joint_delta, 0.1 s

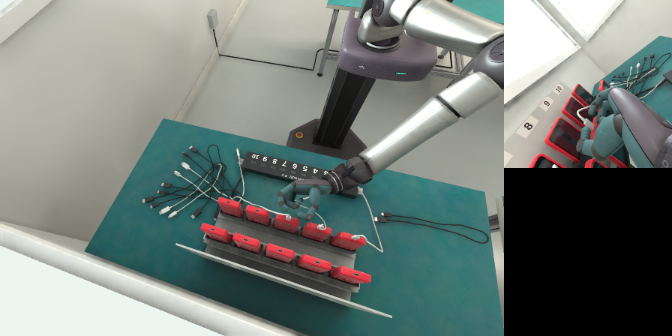R joints -32 79 -40 92 77 -47 84, 682 -143 160, 97 -22 -9, -21 -98 5, 13, tips 17 27 106, 17 67 108, 6 44 74, -10 41 65, -22 40 58. Torso joints 746. Base. Camera 855 -162 754, -42 -18 -89, -29 96 -6

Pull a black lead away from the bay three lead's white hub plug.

R456460505555515486491501t499499500i500500500m500500500r500500502l501500501 B500500500
